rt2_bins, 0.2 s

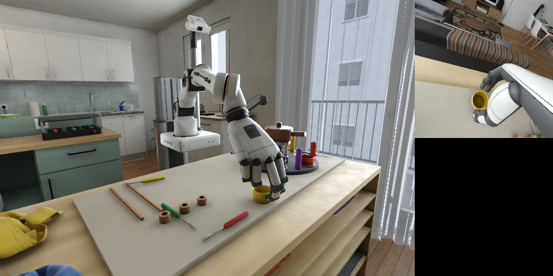R 860 -194 63, -13 21 -97, 96 -22 -17, 68, tips 21 22 176, 34 111 178, 9 111 178, -14 57 94, -31 56 84. Base. Camera 1232 -634 315, -81 55 -20, 57 82 -3

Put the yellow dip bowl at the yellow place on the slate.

0 127 129 120 128 128 128 162 128 131 128 128 125 128 128 125 128 128 128 128 128 128 128 128 128 128
